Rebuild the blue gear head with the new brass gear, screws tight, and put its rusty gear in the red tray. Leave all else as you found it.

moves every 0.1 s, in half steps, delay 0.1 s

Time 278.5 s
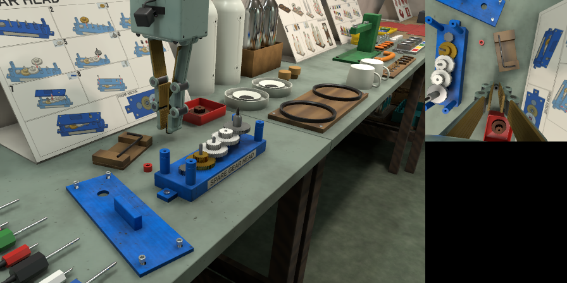C524 R482566430499600501419498559014e561397397

R514450471498500497500
R522466451
R531488428
R539496412
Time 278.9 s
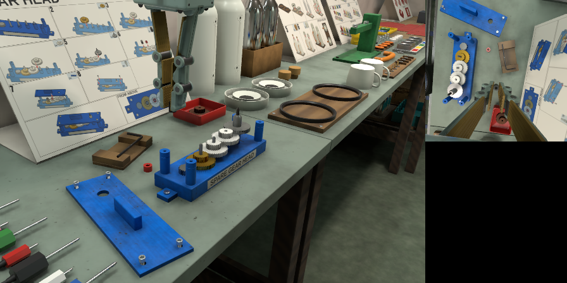C524 R485557423499600500420499559014e563387391

R540500407
R541500408
R537500416
R532500430
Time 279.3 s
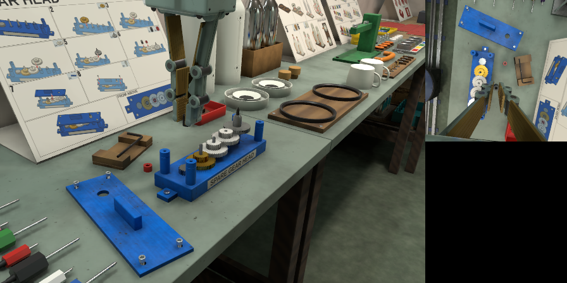C524 R494557403499600501420498559014e564378379

R522500451
R516500467
R509502484
R502502496
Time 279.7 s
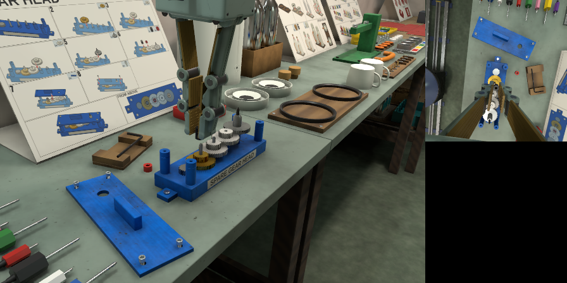C524 R498557393500600501420499559014e564375375

hold
hold
hold
R499504498
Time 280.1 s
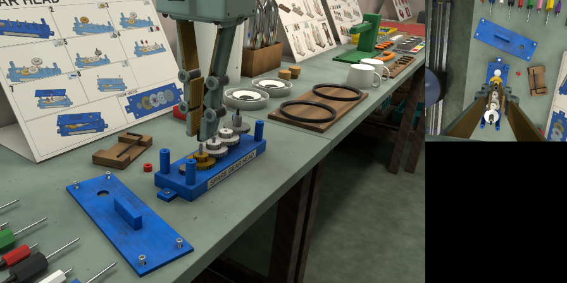C524 R498557393500600500419500559014e564376375

R499510498
R499512498
R499510498
R500514500
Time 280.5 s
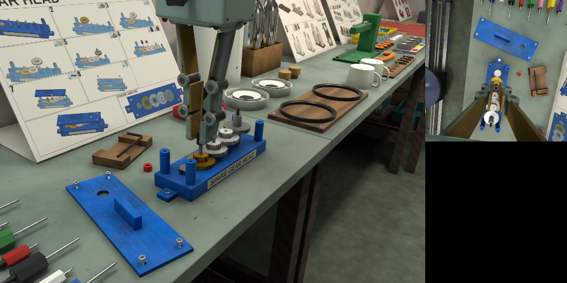C524 R498559393500600500419500559014e563377375

R500520500
R500522500
R500516500
hold
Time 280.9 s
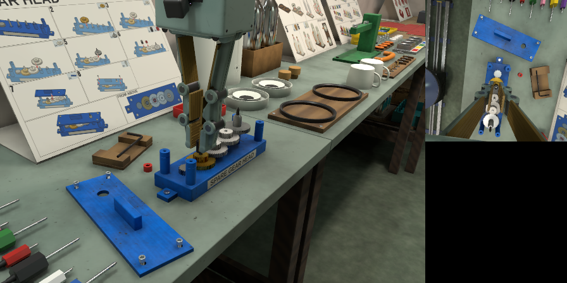C524 R498562393500600500419500559014e561380375

hold
hold
R500502500500500500513
hold
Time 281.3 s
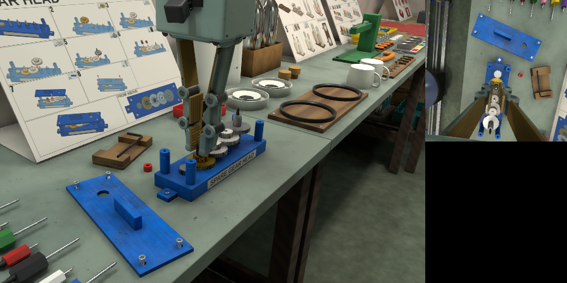C524 R498563393500600500419500559014e561380376

hold
hold
hold
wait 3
R500478500
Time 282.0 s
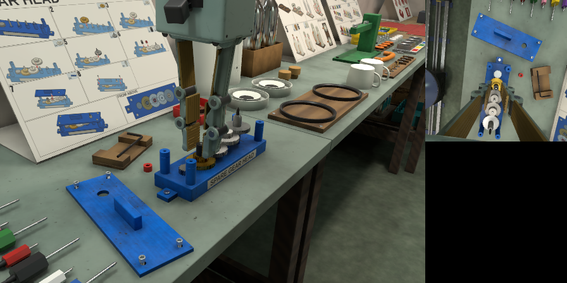C524 R498563393500600500419500559027e561381376

R496460501
R482456502
R465470505
R442490508
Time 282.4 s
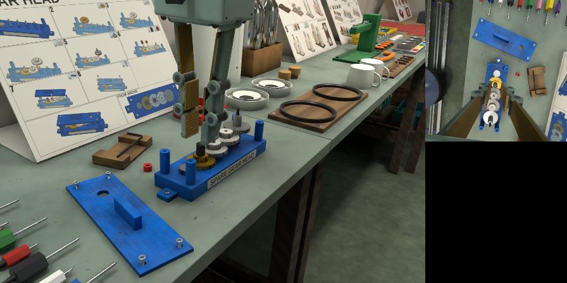C524 R495556393499600500419500559027e563377375

R429504510
R423518512
R432524510
R451538507
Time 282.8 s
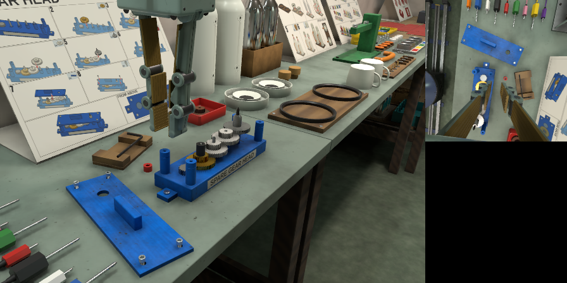C524 R481557395502600500420501559027e557389375

R473550504
R489546502
R496532501
R500516500
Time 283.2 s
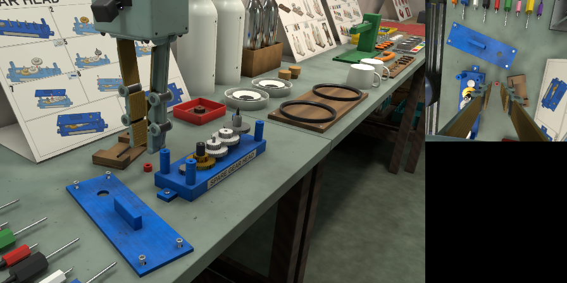C524 R476566396502600500420501559027e554397376

hold
R500500500
hold
R500504500
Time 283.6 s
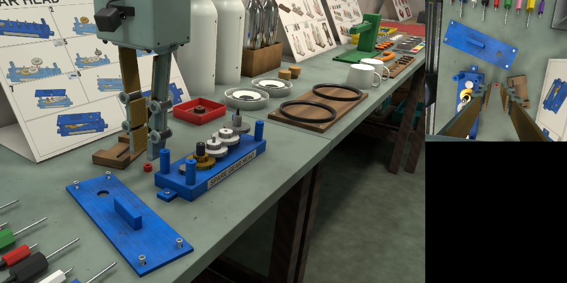C524 R476567396500600500419500559027e554397376

R500518500
R499534503
R499538503
R500528500
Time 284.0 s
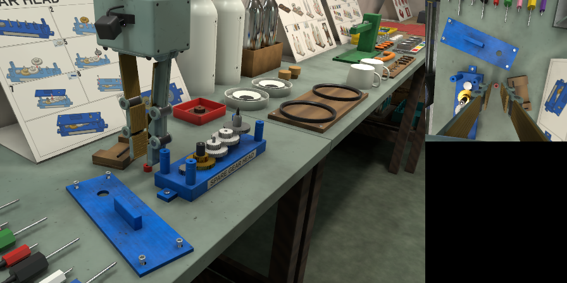C524 R476572397500600500419500559027e553402377

R502514499
hold
hold
R500498500501502502482
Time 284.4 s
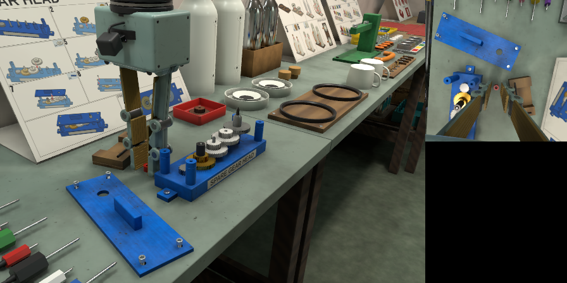C524 R476575397500600500419500559027e552403377

hold
R497500499500500500500
hold
R500500500
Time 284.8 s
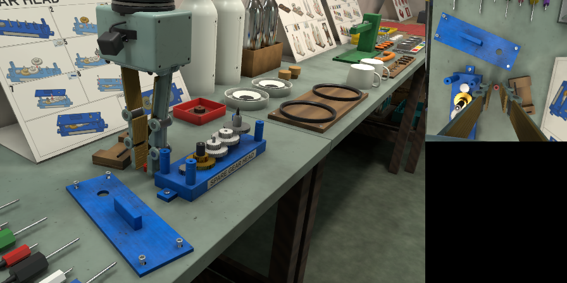C524 R476575397500600500420500560014e552403376

hold
hold
R500500500500500500494
R500500500500500500504
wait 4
R500476500
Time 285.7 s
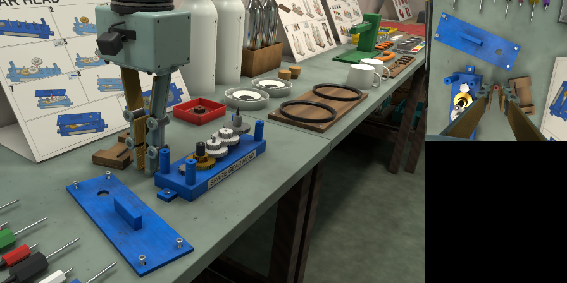C524 R476575397500600500420500560014e552403376

R500450500
R503430501
R510434500
R529448504
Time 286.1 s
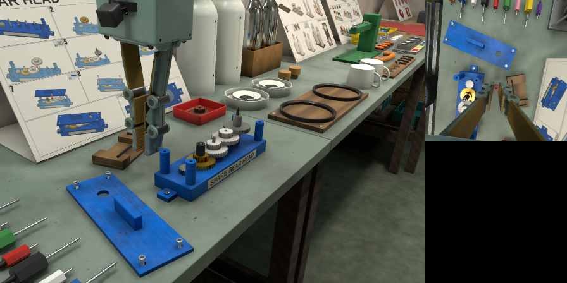C524 R477563397499600501420499560014e556392376

R551464506
R570486510
R584496513
R584500513
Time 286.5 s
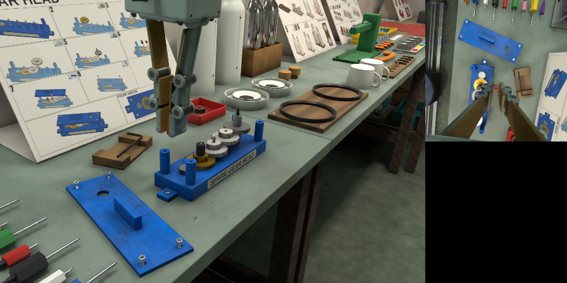C524 R491558398498600501420498560014e562380378

R573500511
R553500507
R535502505
R517502503
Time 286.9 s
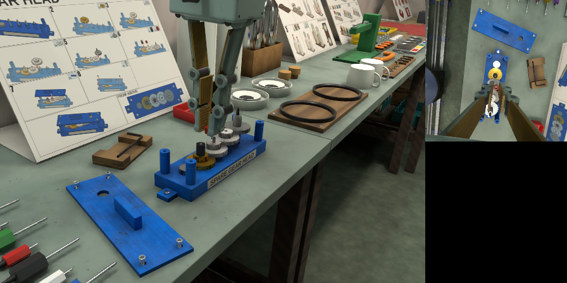C524 R503558400499600500420499560014e566375380

hold
hold
hold
hold
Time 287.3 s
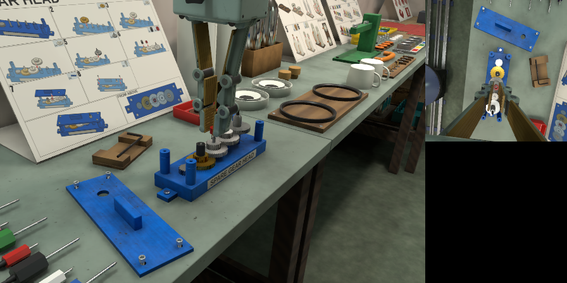C524 R503558400500600500420500560014e566375380

R499504498
R499510498
R500514500
R500512500
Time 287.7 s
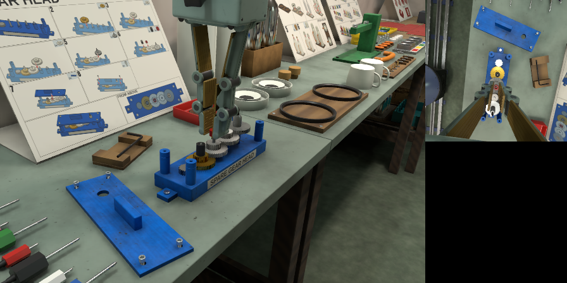C524 R503560400500600500420500560014e565376380

R500512500
R500512500
R500510500
hold
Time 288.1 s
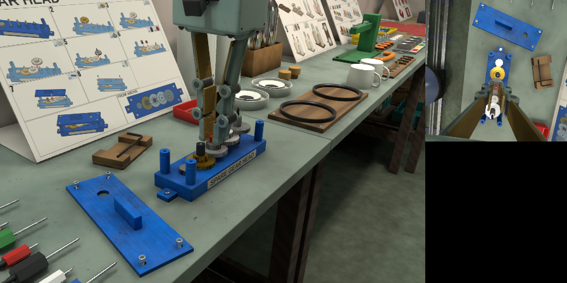C524 R503562400500600500420500560014e564378381

hold
R500500500500500500513
hold
hold
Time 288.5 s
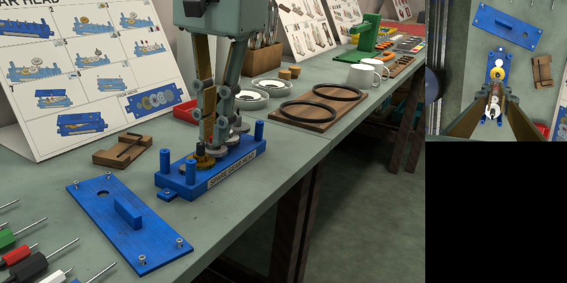C524 R503562400500600500420500560018e564378381

hold
hold
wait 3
R499478498500498500500
R497458495500496500500
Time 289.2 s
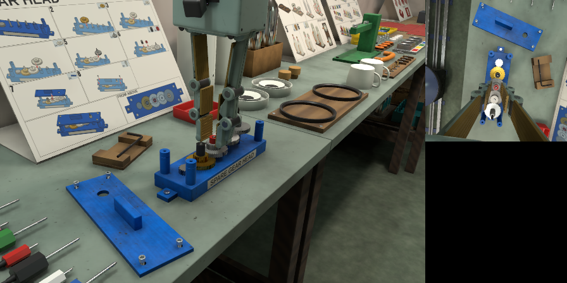C524 R503562400500600500420500560027e565377380

R490458485500486500500
R479478473499474498500
R466494461499460498500
R458500449500450500500
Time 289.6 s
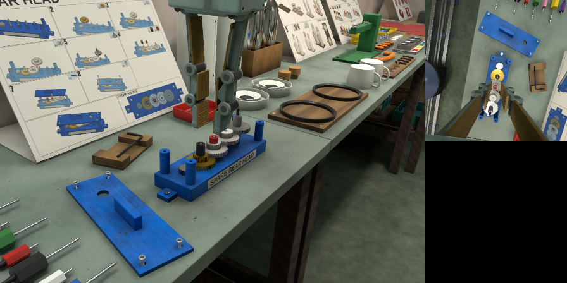C524 R500555396500600500412500548027e565374376

R452506441500444500500
R451506439500440500500
R452506441501440502500
R452504441499442503500
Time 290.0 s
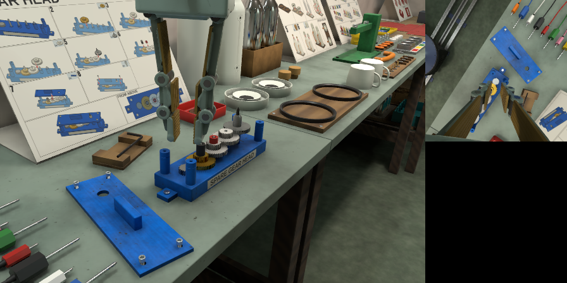C524 R490555384501600500400501506027e560379367

R451504439498442501500
R452506441498442501500
R454506444499446503500
R459506448498450504500
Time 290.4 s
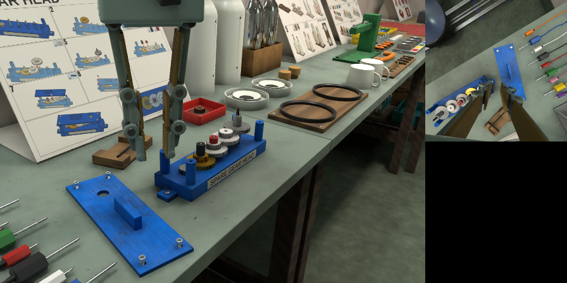C524 R479557371501600501407501463027e556384358

R466516458499460503500
R474530469498470501500
R486534483498482501500
R494530495
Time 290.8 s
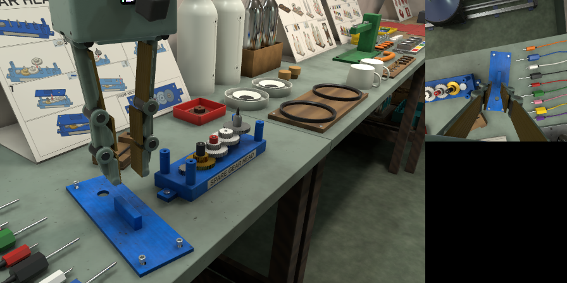C524 R472561363501600500421501439027e552392353

R499518498
R500504500
R501498502499500503500
hold
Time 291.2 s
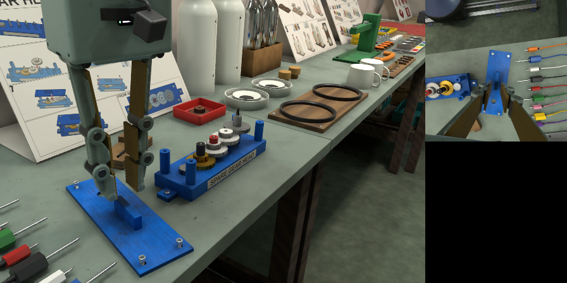C524 R472564362500600500422500438027e552393354

hold
R500522500
R500542500
R499548498
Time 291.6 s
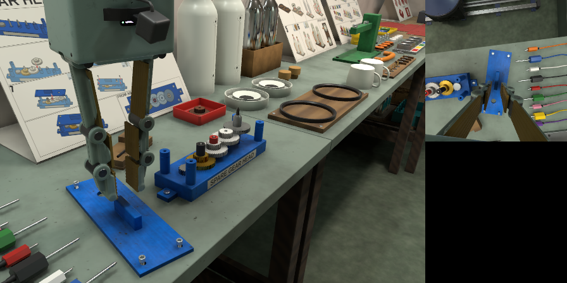C524 R472567362500600500422500438027e551396354

R500534500
R500516500
hold
hold
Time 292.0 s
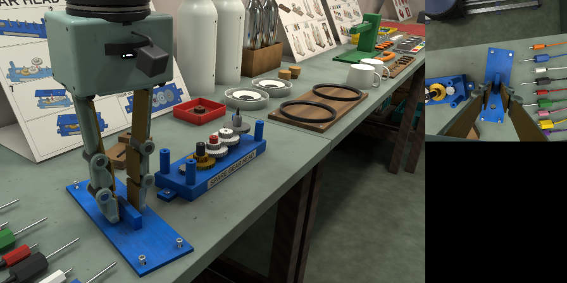C524 R472573362500600500422500438027e549400354

R500500500500500500473
hold
hold
hold
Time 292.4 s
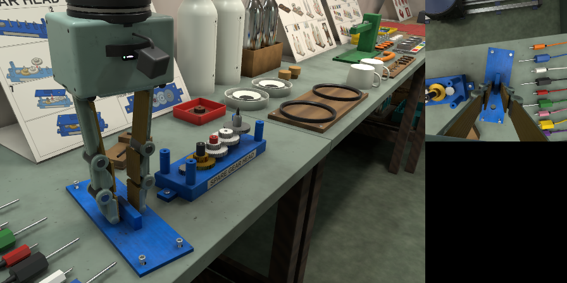C524 R472573362500600500422500438022e549400354

hold
hold
hold
hold
R500480500
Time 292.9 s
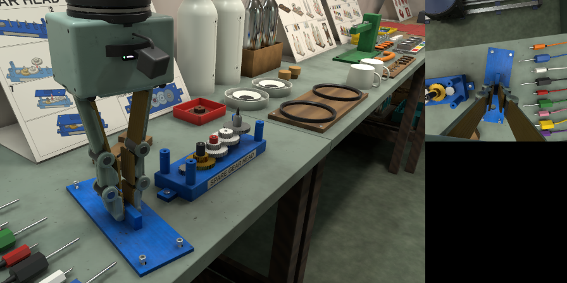C524 R472573362500600500422500438011e549400354

R500458500
R500442500
R500440500
R500444500
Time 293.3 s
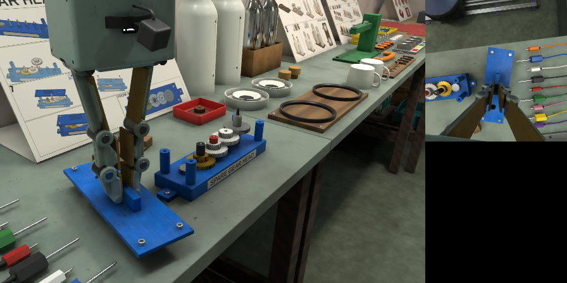C524 R472563362499600500422500438011e552391354

R500442500
R500444500
R501444502500502500500
R506444508500508500500
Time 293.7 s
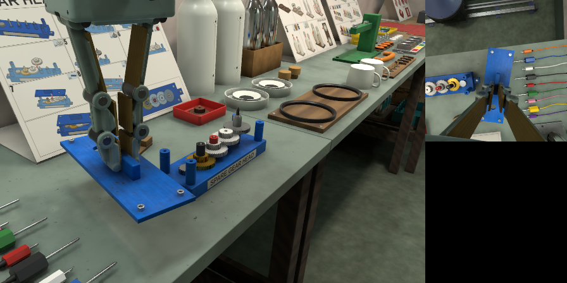C524 R472551362499600500421499438011e556383353

R514450517499516498500
R525468529499528498500
R531488542499538498500
R536500546499544498500
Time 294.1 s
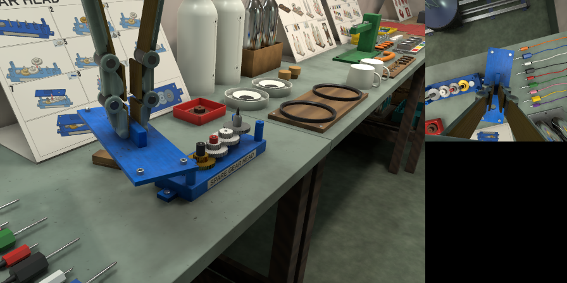C524 R477544368499600500411499455011e560375357

R537500547499544498500
R540502548501544497500
R540500548502544499500
R537500547502544499500
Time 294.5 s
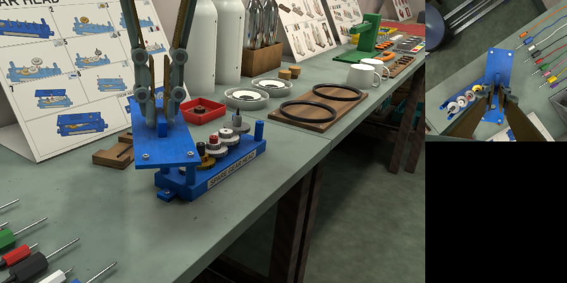C524 R486545379499600500401499488011e563372364

R540502548501546497500
R538504549501546497500
R537502547501544497500
R539498546502544499500
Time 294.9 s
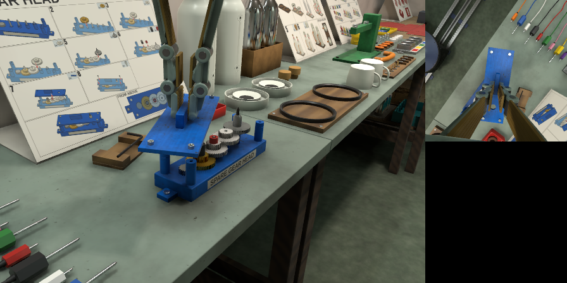C524 R494546389499600500403500522011e566369371

R537500547502544499500
R536502546499542498500
R533502541499538498500
R526500531502528499500
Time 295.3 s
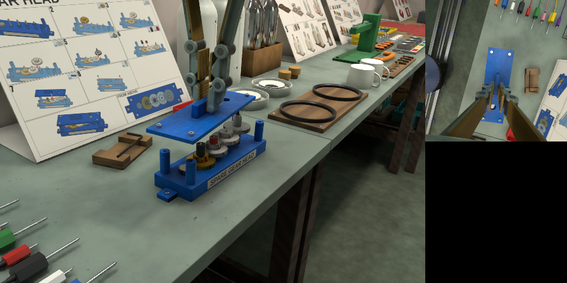C524 R502547398499600499415500552011e570367378

R519498521502520499500
hold
R502500503
hold
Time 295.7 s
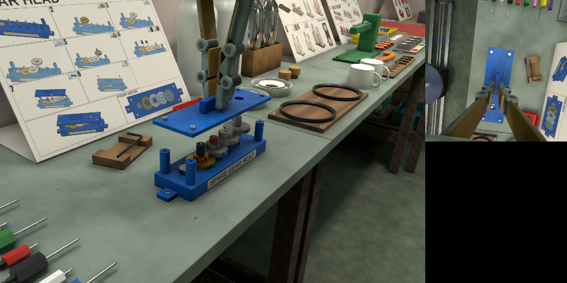C524 R504547401500600500420500559011e571366380

hold
hold
R499508498500502500500
R499520498
R499526498500500500500
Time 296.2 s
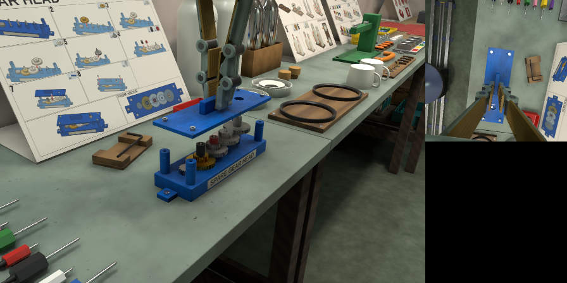C524 R504548401500600500420500560011e569368380

R500526500
R500524500
R500524500
R500518500
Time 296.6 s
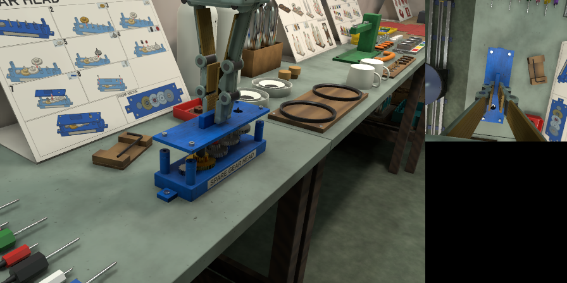C524 R504554401500600500420500560011e567372381

R500512500
R500508500
R500506500
hold
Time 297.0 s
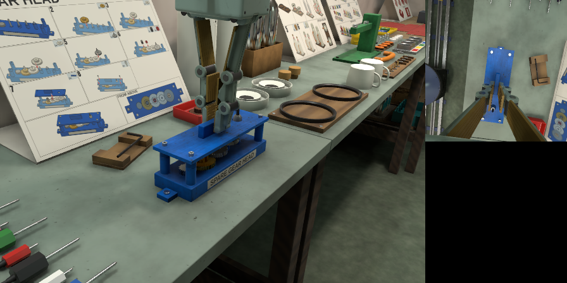C524 R504557401500600500420500560011e566374381

R500500500
hold
hold
R500502500500500500512
hold
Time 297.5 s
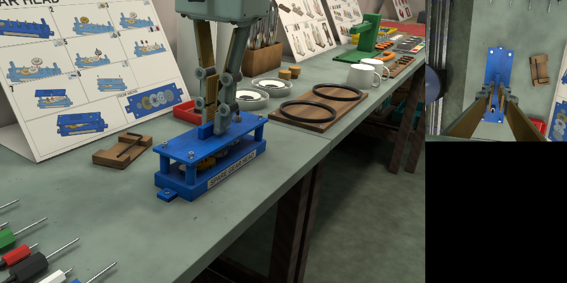C524 R504558401500600500420500560011e566374381

hold
hold
hold
hold
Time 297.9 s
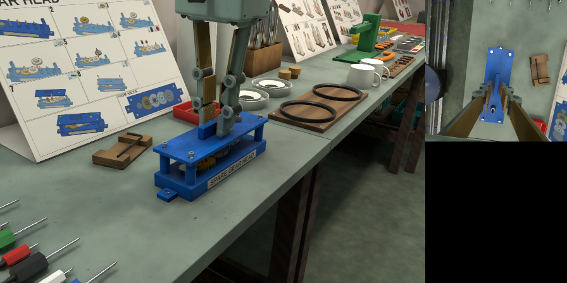C524 R504558401500600500420500560024e566375381

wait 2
R500476500
R501456502500498500491
R503454508500490500500
R507470517500478500500
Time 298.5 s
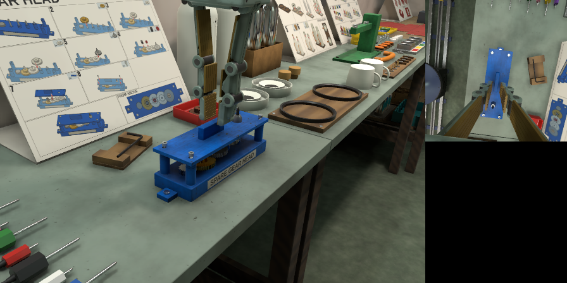C524 R504551402499600500418499557019e569369381

R510486529499462498500
R516494537499448498500
R517502546500436500500
R521502551500430500500
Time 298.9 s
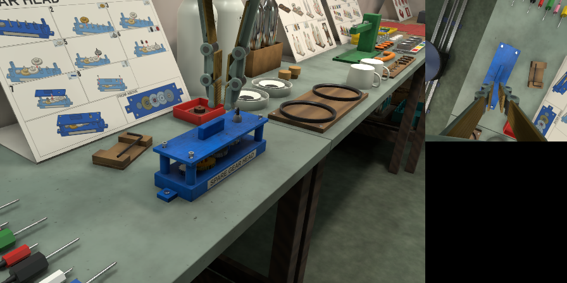C524 R508549409500600500403500524015e572368386

R522498553500428500500
R520500554502428499500
R520500550502432499500
R519502545500438500500
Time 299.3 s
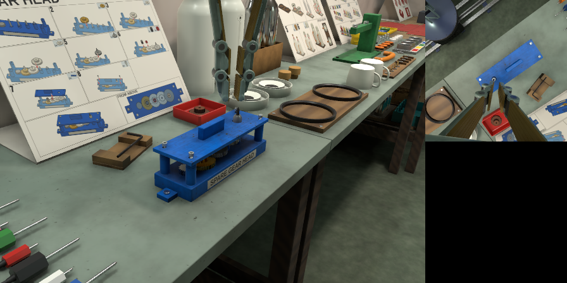C524 R512549420500600500404500471015e575368393

R515510536500446500500
R511518524503456501500
R505530511503464501500
R501540504503470501500
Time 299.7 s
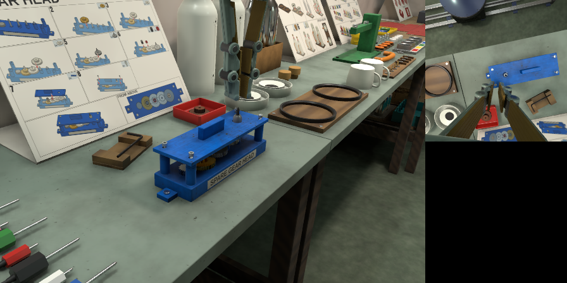C524 R515553426500600499421499439015e575371398

R500534500502476499500
R501522497500484500492
R500508500501492502500
hold
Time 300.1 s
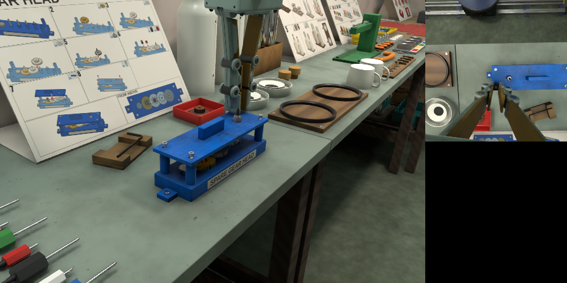C524 R515558426500600500429500429014e573375399

hold
hold
hold
hold
hold
